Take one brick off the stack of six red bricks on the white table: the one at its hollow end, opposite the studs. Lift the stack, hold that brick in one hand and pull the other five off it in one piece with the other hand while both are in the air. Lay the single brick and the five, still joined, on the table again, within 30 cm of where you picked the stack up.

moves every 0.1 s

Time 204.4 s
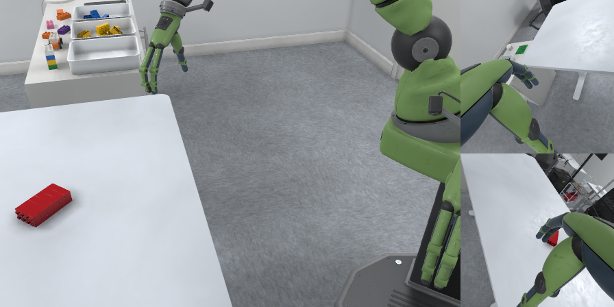C534 R461624516500600500448500414118t515472641i523610644m506610644e542515509 L578622367500600500552500586118t515527641i523390644m506390644e663502400

R501499500 L501499500
Li499500500m500502500
Li497500500m499521499
Li495500500m498554481
R502498501 Li494500500m500566457
Li495500500m502547443
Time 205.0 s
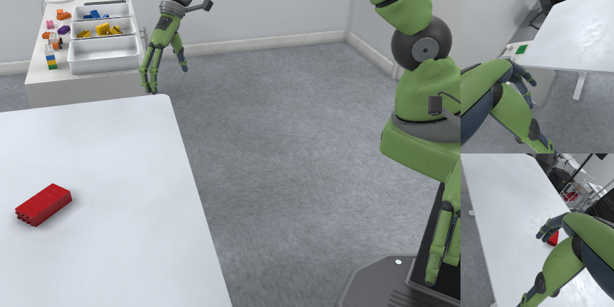C534 R461624516500600500448500414118t515472641i523610644m506610644e542515509 L578622367500600500551500586090t515528641i517390644m505456610e663502400

L502499501
hold
Lm500501495
Rt500501500
R495503497501503499500t500506502i500494500m500494500
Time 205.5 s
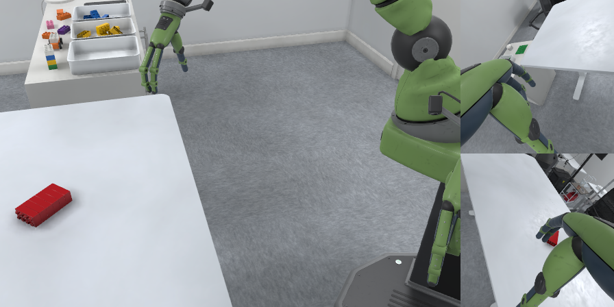C534 R461624517500600500448500414118t515474641i523610644m506610644e542515509 L578622367500600500551500586085t515528641i515390644m506466581e663502400

R485509493503508496500t500509502i500488500m500488500
R475516488505514494500t500509501i500488500m500488500
R468520485506518493500i500495500m500495500
R465522483507521494500t500504501i500497500m500497500
R465522483507523495500t500505501i500496500m500497500
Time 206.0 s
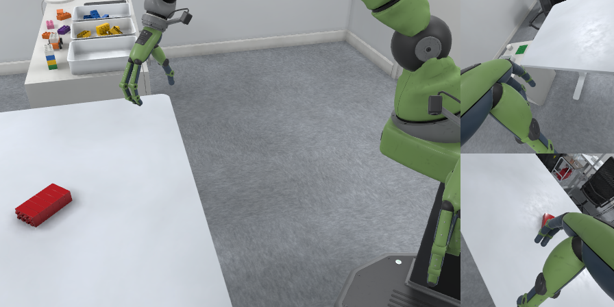C534 R450632512510599506431511428098t515485643i523597644m506597644e535520505 L578622367500600500552500586085t515528641i515390644m506466581e663502400

R466522484506524497500t500501501i500499500m500498500
R468521485505524499500t500504500i500498500
R469521486505524500500t500499500i500501500
R470520486504524502500t499500500i500498500m500499500
R471519486503524503500t500498500i500501500m500501500
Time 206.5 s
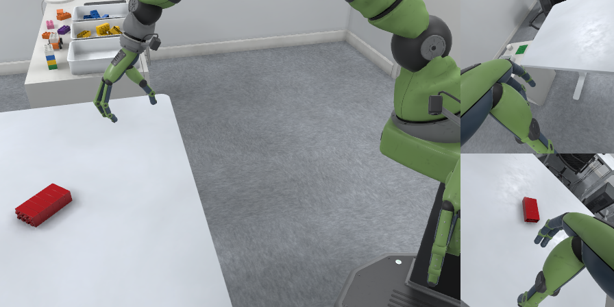C534 R436641505515599508411517457094t515486644i523594644m506596644e526528496 L578622367500600500551500586085t515528641i515390644m506466581e663502400

R473519486502524504500
R474518487501523505500
R475518487501523507500t499500500
R476518488500523508500t500499500
R477517488498523509500
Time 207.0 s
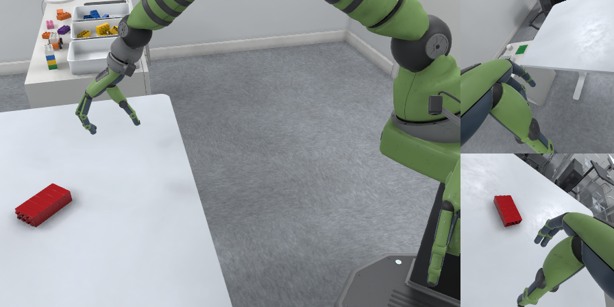C534 R425649500510599505401510490096t515485645i523596644m506597644e520535486 L578622367500600500551500586085t515528641i515390644m506466581e663502400

R478517489497522510500t500500499m500499500
R479517489496522511500
R481517489495521512500
R482516490494520513500
R483516490492519513500
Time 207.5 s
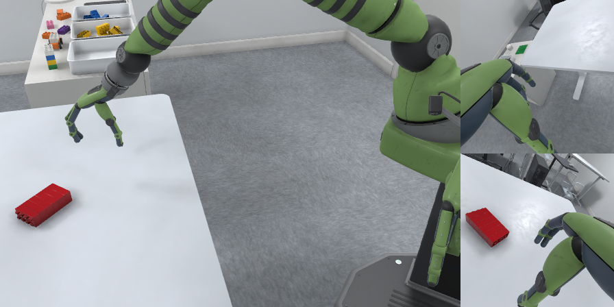C534 R415657495494600497402495521095t515486644i523596644m506596644e516541480 L578622367500600500551500586085t515528641i515390644m506466581e663502400

R483516491491518513500
R484516491490517514500
R485515491488516515500
R486513491487515515500
R487512492485514515500
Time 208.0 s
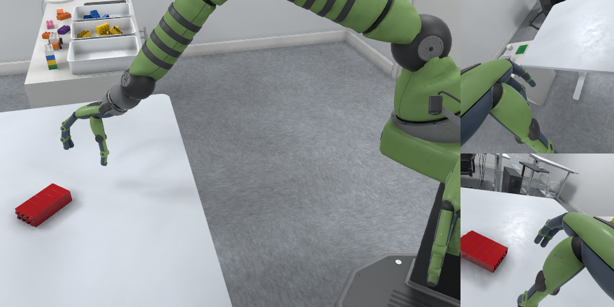C534 R407664490473595485413482545095t515486644i523596644m506596644e513548495 L578622368500600500551500586085t515528641i515390644m506466581e663502400

R488512491484512515500
R490513493483511515500
R490513493482509515500
R491513494481508515500
R492513494481506514500
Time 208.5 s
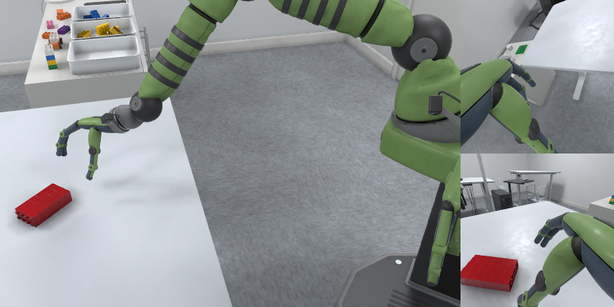C534 R401669486451581469425478562095t515486644i523596644m506596644e511560508 L578622367500600500552500586085t515528641i515390644m506466581e663502400

R493512495480505514500
R494511495479503513500
R495511496478502512500
R496511496477500511500
R497510497477500511500
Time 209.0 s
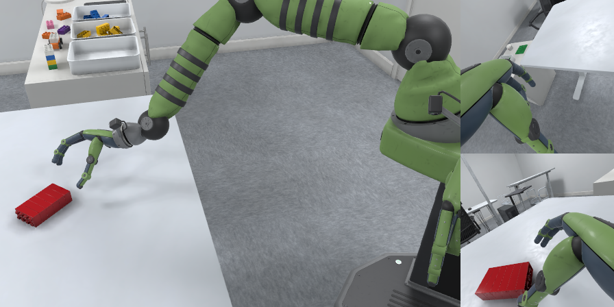C534 R397674483437559450431486571095t515486644i523596644m506596644e511577521 L578622367500600500552500586085t515528641i515390644m506466581e663502400

R498509498479499509500
R499507498481498508500e510544525 Le498501500
R499504499486498506500
R500502500
hold
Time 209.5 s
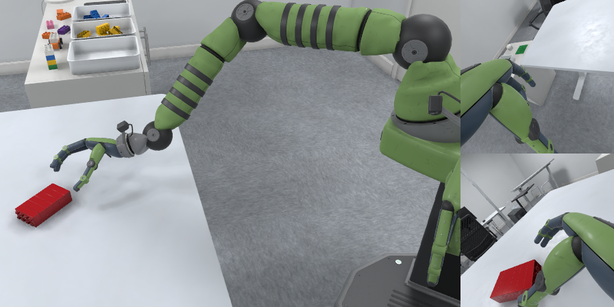C534 R396675482434541438430496571095t515486644i523596644m506596644e514592530 L578622368500600500551500586085t515528641i515390644m506466581e663502400

hold
hold
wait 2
R502497500
R503497500
hold
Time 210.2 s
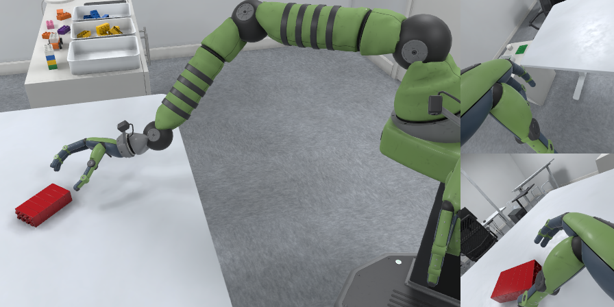C534 R396675482434541438430496571095t515486644i523596644m506596644e514592530 L578622367500600500551500586085t515528641i515390644m506466581e663502400

hold
hold
R500499499
R497506493
R493515486
R491521481
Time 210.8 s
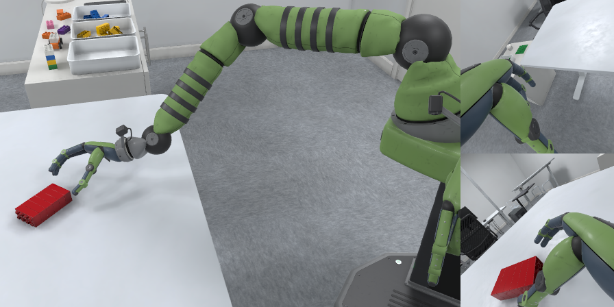C534 R395678479434541437430496571095t515486644i523596644m506596644e513595529 L578622367500600500551500586085t515528641i515390644m506466581e663502400

R490521482t500500501i500497500m500497500
R492517484t500504499i500496500m500496500
R494513488t500506502i500498500m500499500
R497507493t500512503i500493500m500497500
R499503497t500501498i500499500m500499500
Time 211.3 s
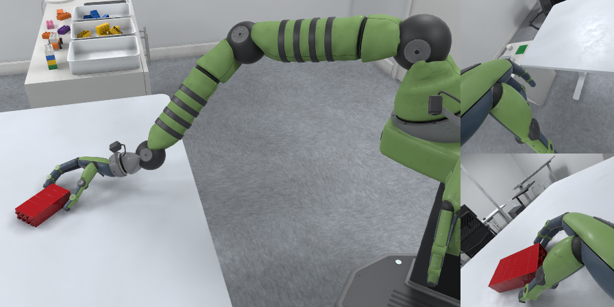C534 R391685473434541437430496571083t515493647i523589644m506592644e511603522 L578622367500600500552500586085t515528641i515390644m506466581e663502400

Rt500503501i500496500m500497500
Rt500496496
Rt500502498i500492500m500493500
Rt500507498i500489500m500488500
Ri500495500m500489500
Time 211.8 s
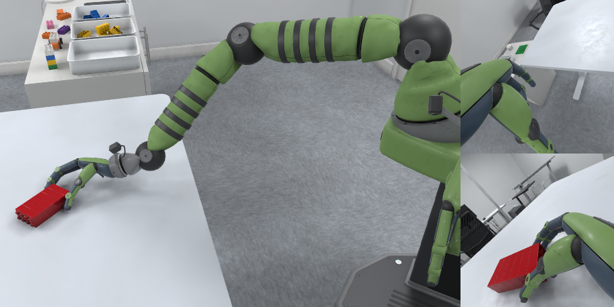C534 R391685473434541437430496571075t515493644i523583644m506584644e511604521 L578622367500600500551500586085t515528641i515390644m506466581e663502400

Rt500499500i500499500m500500499
R501498500500499500500t500508503i499491499m500496499
Rt501520505i499484497m500492498
Rt501528505i498480496m500490498
Rm500490498
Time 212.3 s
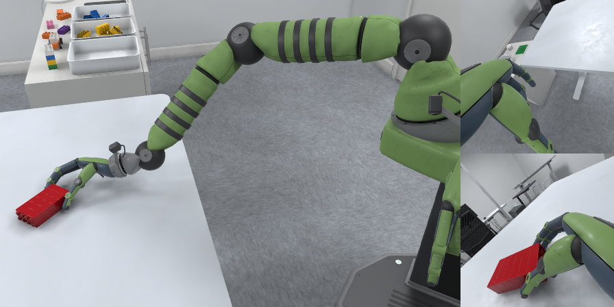C534 R391685473434541437429496571070t515498646i523582644m506583644e511604521 L578622367500600500551500586085t515528641i515390644m506466581e663502400

hold
Ri499480496
hold
hold
R501493500 L488501507502505502500t500495502i500506500
R502488500 L473502515504510504500t500489502i500511500
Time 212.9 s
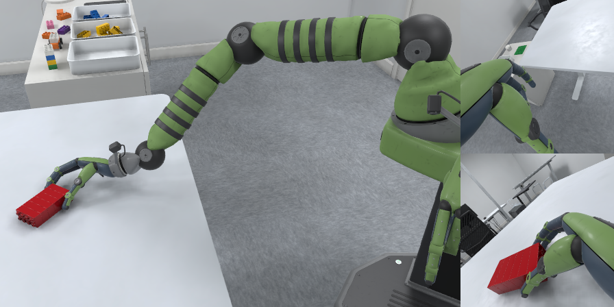C534 R391684473434541437429496571069t514499646i523582644m506584644e511603522 L576622369499600501554499584080t515525642i515394644m506466581e663502400

R503482499499499499500 L457504524506515506500t500488502i500512500
R505479498499498497500 L449505529507518507500t500492503i500512500
R507477497498497495500 L444506532508520509500t500490500i500512500
R509475496498496493500t502521503 L443506532508522510500t500492499i500512500
R511476495498495491500 L443506532508522512500t500496498i500512500
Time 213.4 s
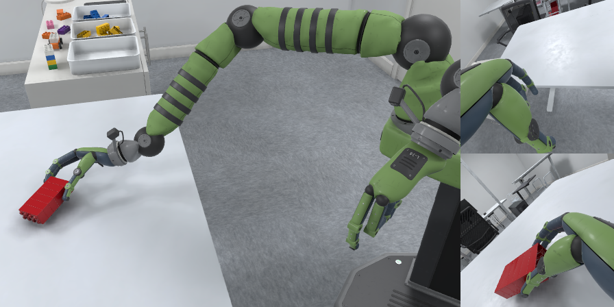C534 R394676472439544434427501568069t514499647i524582644m506583644e511594524 L553625381491599513574498567053t515508644i515414644m506466581e654508396

R514476494497494490500 L444506531507522513500t500495500i500505500
R517477492497494489500 L446506530507521514500t500492499i500505500
R520477491496494489500 L448507530506520514500t500491500
R523477488497493489500 L450507528506519515500t500493501i500503500
R526478487497493488500 L452507528505519517500t500497500
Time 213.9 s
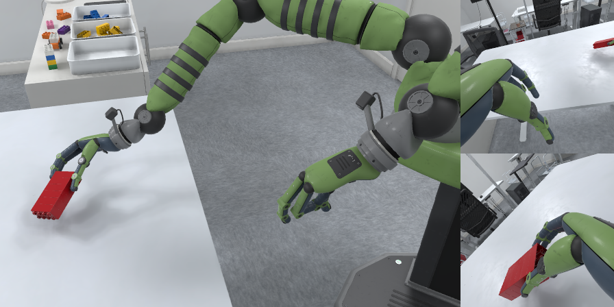C534 R402668467452549427423516561068t514499647i524582644m506583644e513579526 L530628394479594526590508543042t515500645i515421644m506466581e640517399

R529479486497492488500 L453505526504518519500t500496500
R532480484496493488500 L455505525503517520500t500499500i500502500
R536481482496493488500 L458506523502516521500t499497501i500504500m500500498
R540481479496493487500t503520502i498480496 L461508522502514522500t499498500i500499500m500501500e468538509
R544482477497492487500 L464509521502513523500i500498500e470540507
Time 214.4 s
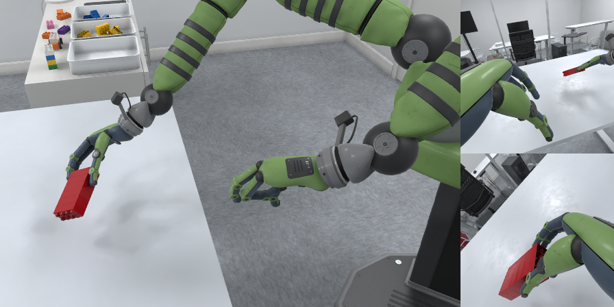C534 R417661459469552421422533553069t515498646i523582644m506583644e516563527 L510631405461584537592533521038t515498645i515423644m506466580e626530409

R547483475497492487500 L467510521502511523500t500499500i500498500
R551485474496492487500 L470510519501509524500
R554485471496492487500 L473510517500508524500
R558487470496492487500 L476510516499506525500
R560487468496492488500 L479510514499504525500
